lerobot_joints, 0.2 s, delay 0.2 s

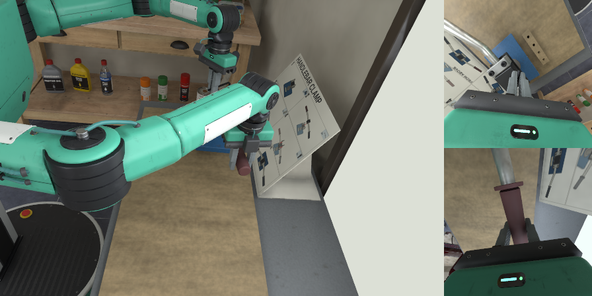R joints 99 19 -98 65 -80 89 127, 730 -112 147, -1 -1 -100, 99 16 -1, 32. L joints 96 34 -85 84 98 -96 -88, 660 168 190, -3 -8 -100, -65 76 -4, 5. Torso joints 563. Base. Camera 589 -689 699, 11 75 -65, 99 -4 13
{"right_j1.pos": 99.4, "right_j2.pos": 18.8, "right_j3.pos": -98.3, "right_j4.pos": 65.3, "right_j5.pos": -80.1, "right_j6.pos": 89.4, "right_j7.pos": 126.7, "right_grip.pos": 29, "left_j1.pos": 96.1, "left_j2.pos": 33.8, "left_j3.pos": -84.8, "left_j4.pos": 84.1, "left_j5.pos": 98.0, "left_j6.pos": -96.5, "left_j7.pos": -88.2, "left_grip.pos": 4, "t1.pos": 563.3, "forward.pos": 0.0, "left.pos": 0.0, "turn_left.pos": 0.0}

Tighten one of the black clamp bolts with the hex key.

{"right_j1.pos": 99.6, "right_j2.pos": 18.8, "right_j3.pos": -98.3, "right_j4.pos": 65.3, "right_j5.pos": -80.1, "right_j6.pos": 89.5, "right_j7.pos": 126.9, "right_grip.pos": 0, "left_j1.pos": 96.6, "left_j2.pos": 36.5, "left_j3.pos": -85.3, "left_j4.pos": 86.1, "left_j5.pos": 98.6, "left_j6.pos": -99.2, "left_j7.pos": -106.1, "left_grip.pos": 0, "t1.pos": 561.5, "forward.pos": 0.1, "left.pos": 0.1, "turn_left.pos": 0.0}
